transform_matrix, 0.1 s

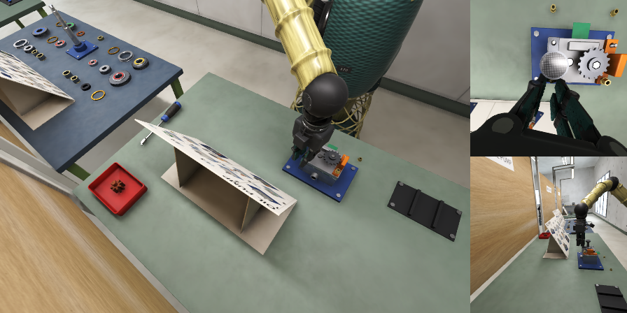R 747 -28 109, 0 0 -100, 43 90 0, 18. Base. Camera 1121 -19 674, -44 -29 -85, -43 90 -8
matrix: -0.903 0.429 0.000 0.747 0.429 0.903 -0.002 -0.028 -0.001 -0.002 -1.000 0.109; gripper: 0.018
base: 0.000 0.000 0.000

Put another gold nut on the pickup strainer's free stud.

matrix: -0.914 0.406 0.000 0.748 0.406 0.914 -0.002 -0.025 -0.001 -0.001 -1.000 0.135
